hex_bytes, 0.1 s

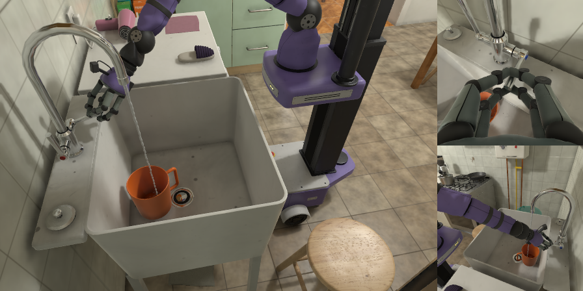R -369 551 662, -57 64 -51, -67 0 74, 0, tips 19 -5 143, 18 3 144, -18 4 146, -18 -5 146. Camera 923, -2 72 69, 100 2 0

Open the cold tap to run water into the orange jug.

8008018007FB80C7FDFFF800800800800800800800800800800800800
